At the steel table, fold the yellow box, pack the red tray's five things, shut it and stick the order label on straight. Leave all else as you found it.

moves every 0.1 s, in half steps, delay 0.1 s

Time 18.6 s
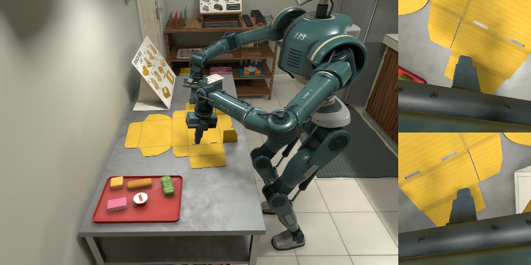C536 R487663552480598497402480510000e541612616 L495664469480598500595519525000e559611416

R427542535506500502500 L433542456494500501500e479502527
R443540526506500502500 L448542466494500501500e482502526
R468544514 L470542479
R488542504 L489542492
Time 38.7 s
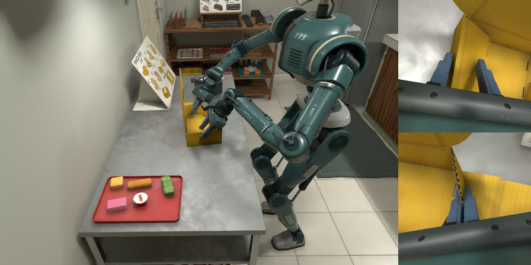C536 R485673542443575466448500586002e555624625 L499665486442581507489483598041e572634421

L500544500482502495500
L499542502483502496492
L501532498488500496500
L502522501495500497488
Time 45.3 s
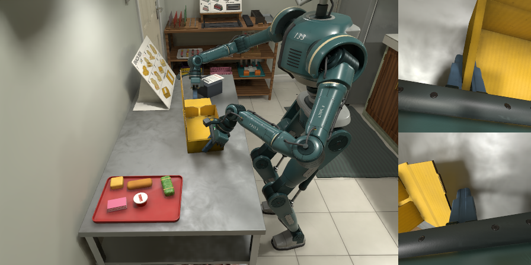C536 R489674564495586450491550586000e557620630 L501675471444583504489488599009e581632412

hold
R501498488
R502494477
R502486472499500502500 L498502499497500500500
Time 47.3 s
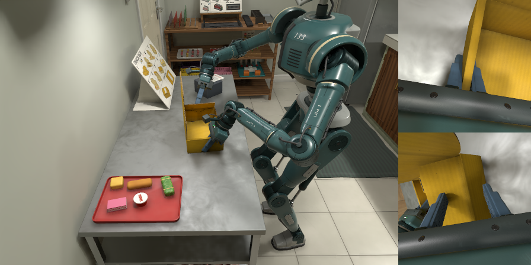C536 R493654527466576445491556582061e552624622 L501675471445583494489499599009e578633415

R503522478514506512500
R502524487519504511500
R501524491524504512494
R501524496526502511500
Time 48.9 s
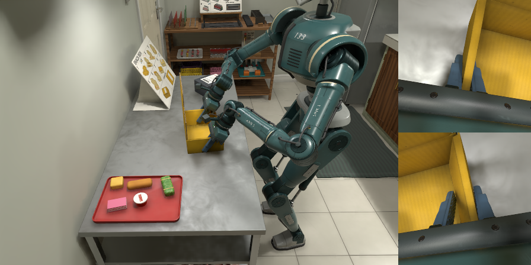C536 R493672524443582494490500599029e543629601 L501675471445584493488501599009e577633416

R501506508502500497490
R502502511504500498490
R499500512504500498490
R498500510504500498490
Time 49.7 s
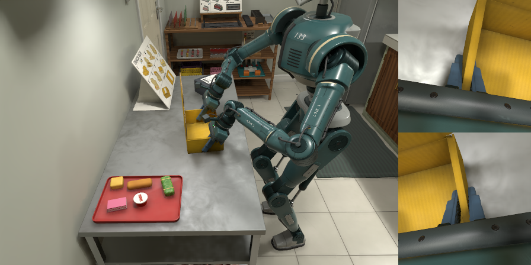C536 R493671526444583493489500599012e544628603 L501675471445583494489500599009e577633415

R500504497501502498494
R500504497501502498495
R500506497501500498497 L499504502500500503506
R501522496e498502496 L499508502
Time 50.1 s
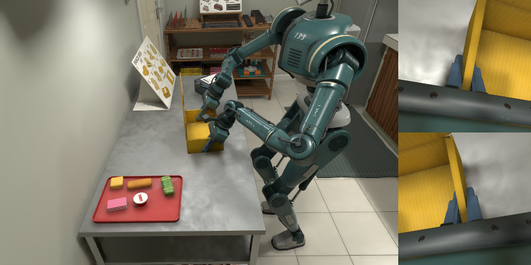C536 R493671527444583494489500599009e544628603 L501675471445583493489501599009e577633415

R501538496e503508495 L499514502
R502546497501502498506e506512495 L499520502
R501548498 L499526502
R501542496500502497500 L499532502
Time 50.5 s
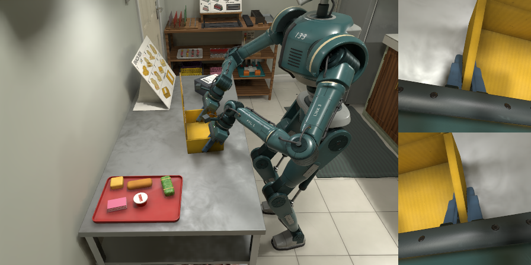C536 R493674527443582494489499599010e544628603 L501675471445583493489500599009e577633416

R500542497 L499536502
R500540497500500500506
R500536497 L499534502
R498522496 L499520502
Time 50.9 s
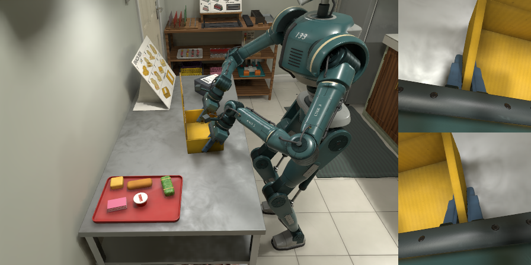C536 R493674527445583494489500599010e544629603 L501675471445583493489500599010e577633416

R498508496 L499506502e501496496
R498504496 L499504502
hold
L499502502
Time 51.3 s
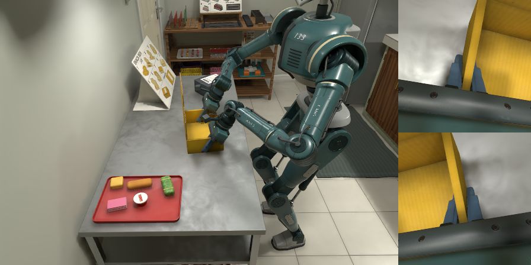C536 R493674527445583494489499599009e544629603 L501675471445583493489501599009e577632415

hold
R498504496499502502526 L499504502500502503526
hold
L500504500500500500500
R500506497500500503500
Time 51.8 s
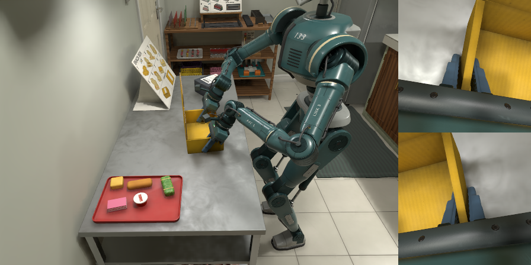C536 R493674526445583494489500599018e544629603 L501675471444583494489500599024e577632415

hold
hold
hold
hold
R507476500500500500500 L507474500
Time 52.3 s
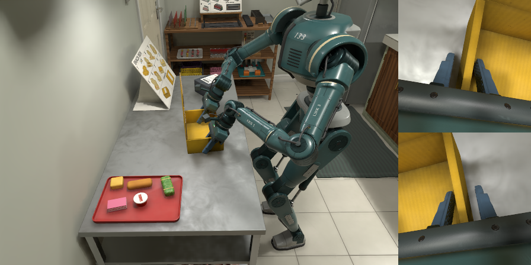C536 R493674526445583494489500599035e544629603 L501675471445583494489500599035e577632415

R514444500501500498500 L516442499500500497500
R517424507501500491500 L520424492501498488500
R517428514501498481500 L525428486502498480505
R512438521503494475500 L532436478504494473500
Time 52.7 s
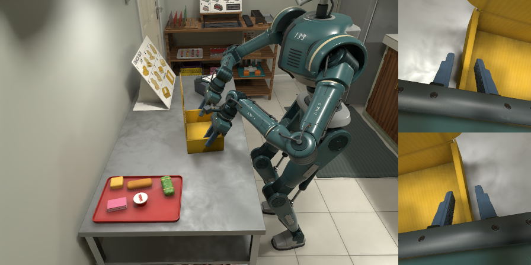C536 R497663527449586494488500599035e542626604 L504663470450586494489500599035e576629413

R508446523502488477500 L542444471506488470513
R506454523501482481500e492464526 L552452463508482471500
R500460524501476488503 L561458457508478474512
R496466524498470496500 L572464453510472478500e531468459
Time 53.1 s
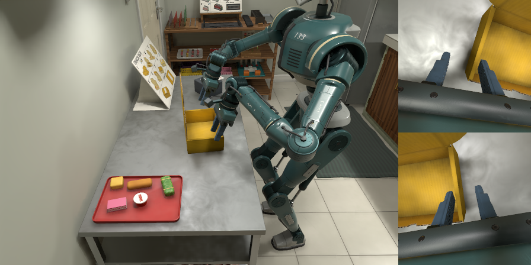C536 R498652532463592491478501598035e540619607 L514652464468594495479498598053e574624410

R494474523496464499504 L580470448511468481515e545452446
R493478524494462501500 L584472446510466482500e556448444
R493476524495462504500 L584472446510464482516e564452450
R493478524494462505500 L587474446510464482500e574450454
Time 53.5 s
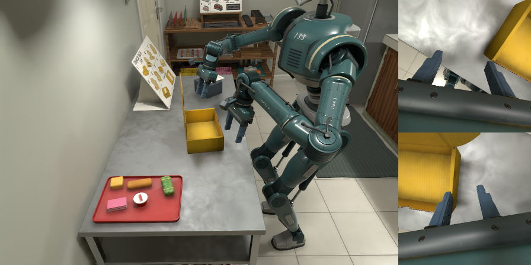C536 R497646537467592479454503589041e542614616 L530645454481598496458495590077e583615400

R491478523492462504503 L587474446508464481516e582436452
R491478523493462503500 L585474445510464482500e593420458
R491476523495462504500 L585472445510464482516e607394462
R492476521494460505500 L587472446510464482500
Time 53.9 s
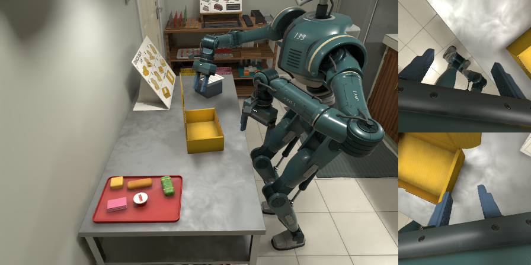C536 R495641542471590467431505572044e546611624 L548640442493600500435496576102e600602390

R493476524495460504504 L579472450509466484500
R493478524495462504500 L549482468505478489500
R491478523495462504500 L518494488
R491478523493462503500
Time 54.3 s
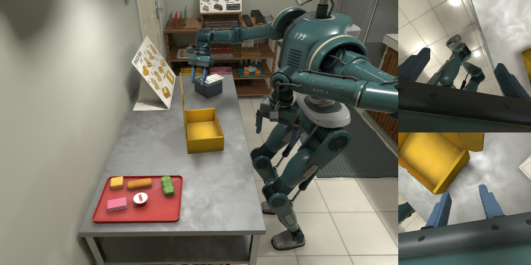C536 R494636547479587456414504550048e549608629 L562635434502600504422499562110e621577388

R491476523493460503503
R493476524494460505500
R493478524494462505500
R493478524495462504500
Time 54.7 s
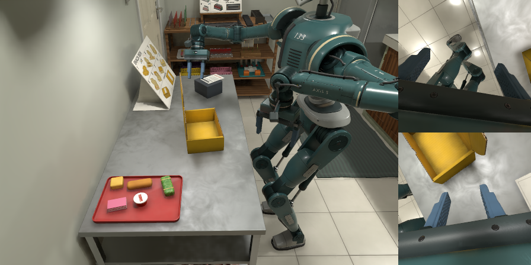C536 R492631552490585448403503524051e550607631 L561635434502600504422499562110e621576388

R491476523495462504504
R491476523494460505500
R492478521493464503500
R495486514496476502500
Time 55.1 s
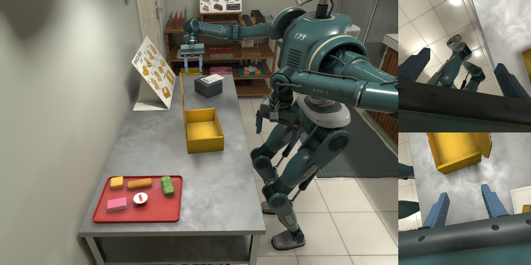C536 R490626557503583444400500496055e548605630 L561635434502600504422499562110e621576388

hold
hold
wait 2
B499500499
B498503492
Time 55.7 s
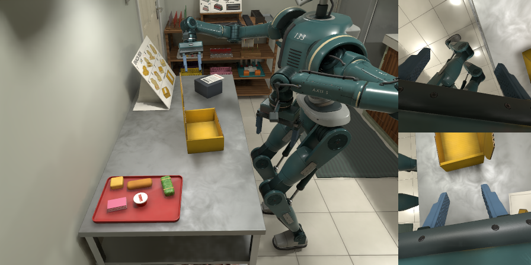C536 R490625558506582443401500489055e547605628 L561635434502600504422499562110e621576388

B496508479
B493514464
B490519450
B488523438
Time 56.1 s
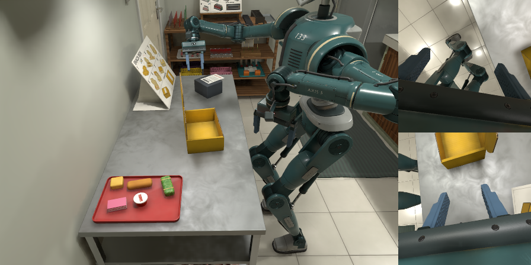C536 R494625563503582443400500494055e555605630 L558635435502600504425499566110e616576386

B487526430
B486527426
B486528425
B486527429
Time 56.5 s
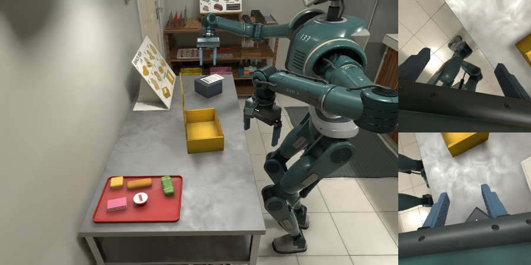C536 R510625577492582444401500514055e583605630 L548635439503600504440499580110e595576379

B488525435
B489521444
B492516456
B494510470
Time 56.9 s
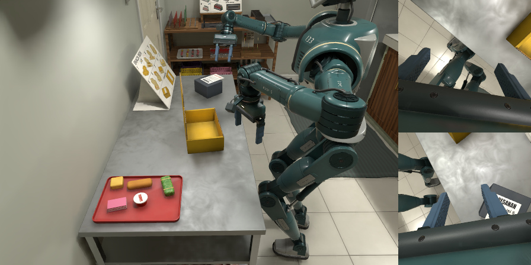C536 R528625586481582446405499533055e610605626 L539635444504600503456499590110e574576377

B497505486
B499501496
B500500499
B500501497
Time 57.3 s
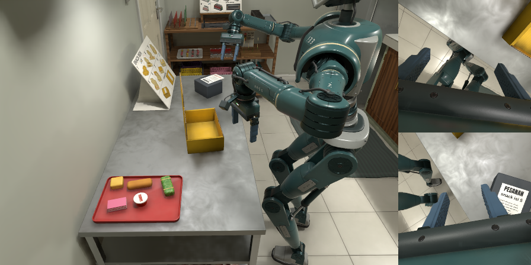C536 R534625589478582447407499538055e617605623 L537635446504600503461499592110e567576377

B499502494
B498503492
B498504491
B498504490
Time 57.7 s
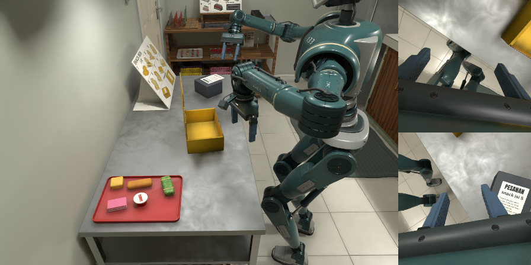C536 R535625590477582448408500539055e619605623 L536635447504600503462499593110e566576377

B497504488
B497505486
B497506486
B497506485
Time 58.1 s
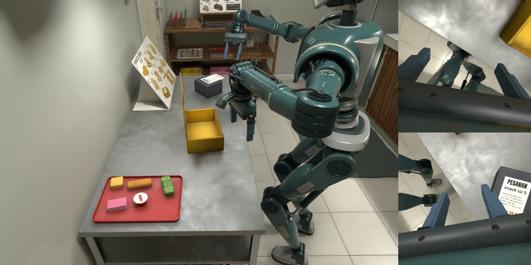C536 R539625591476582448409500542055e624605621 L535635448504600503466499594110e562576377

B497506484
B496506483
B496506482
B496506482
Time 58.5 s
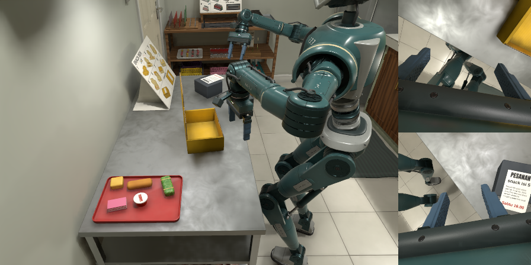C536 R543625592474582449411500546055e630605618 L533635449504600502469499595110e557576378

B497507482
B496507482
B496507482
B496506482
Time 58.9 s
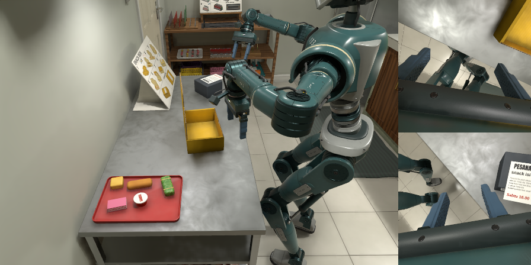C536 R548625593471582451414500550055e637605615 L531635451504600502474499597110e551576379

B497506482
B497506483
B497506484
B497505485
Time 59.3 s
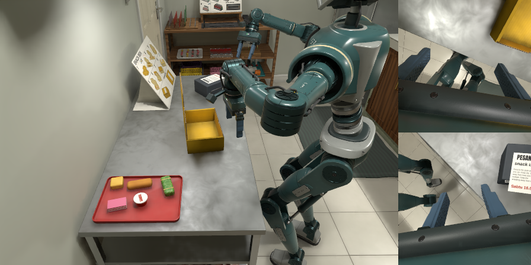C536 R554625595468582453417500555055e643605612 L529635454504600502480499598110e545576380

B497505486
L500500500 B497505488
B498504489
B498503491
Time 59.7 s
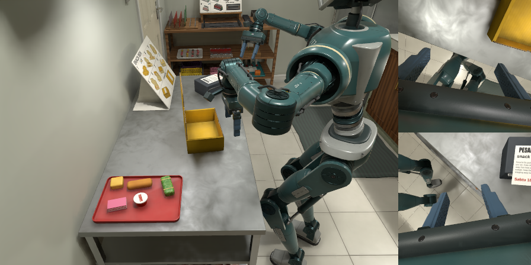C536 R559625595466582454419500559055e648605609 L528635456504600502484499599110e541576381

B498503492
B498503494
B499502495
B500501497
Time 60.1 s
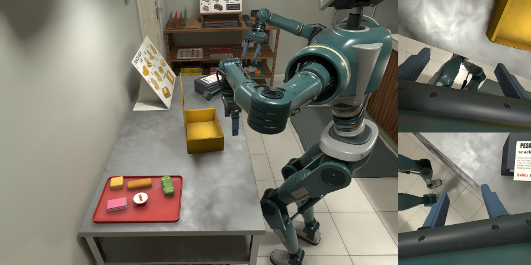C536 R561625595465582455421500561055e651605607 L527635456504600502486499599110e538576382

hold
hold
B500500499
hold
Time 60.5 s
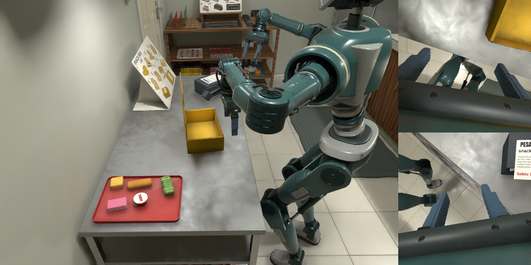C536 R562625596465582455421500561055e651605606 L527635457505600502487499599110e538576382

B499501498
B499501497
B499501496
B499501496
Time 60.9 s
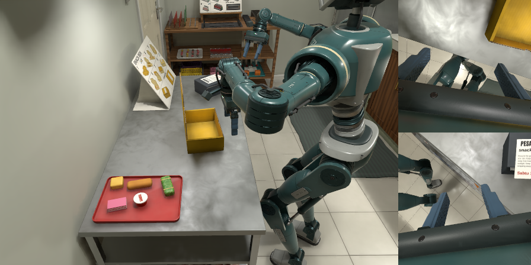C536 R562625596465582455421500562055e652605606 L526635457504600502488499599110e537576382

B499502496
B499502495
B499502494
B499502494
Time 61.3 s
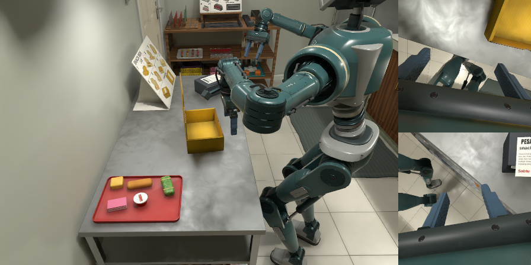C536 R564625596464582456422500563055e654605605 L526635458505600502489499599110e536576383

B499503494
B498503493
B498503492
B498502492
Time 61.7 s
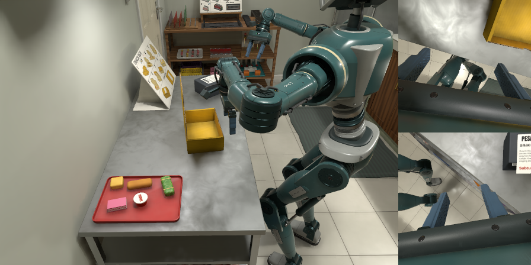C536 R566625596463582456423500564055e656605603 L525635458505600501491499600110e534576383

B499503492
B499503492
B498503492
B498503491
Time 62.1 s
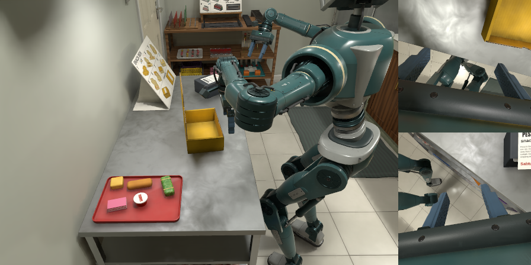C536 R568625596462582457425500566055e659605601 L525635460505600501493499600110e531576385

B498503491
B498503491
B498503491
B498504490
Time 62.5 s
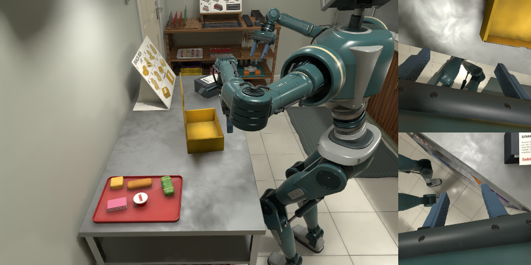C536 R571625596461582458426500568055e662605599 L524635461505600501496499600110e529576386

B498504490
B498504491
B498503491
B498503491
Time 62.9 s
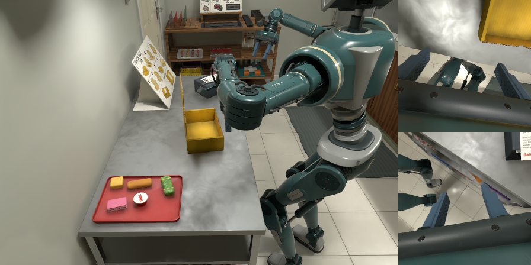C536 R574625596460582459428500570055e665605596 L523635462505600501498499600110e526576387

B498503491
B498503492
B498503492
B499503492
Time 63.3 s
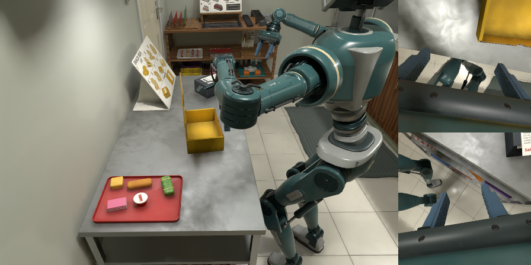C536 R577625596459582460430500572055e667605594 L523635463505600501501499600110e523576388

B499503492
B499503492
B498503493
B498502493
